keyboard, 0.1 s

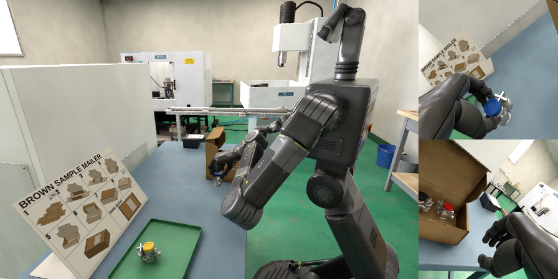R 263 466 1200, -29 94 20, -78 -35 53, 21, tips 15 29 124, 21 64 125, 4 65 126, -13 66 121, -28 67 109. L 30 462 824, -26 97 3, 96 26 -13, 22, tips 15 -28 124, 25 -68 125, 6 -62 124, -11 -43 56, -22 -42 51. Base. Camera 1409, -1 34 94, 100 2 0

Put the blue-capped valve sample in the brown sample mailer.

L> d12 w19 e3 x15
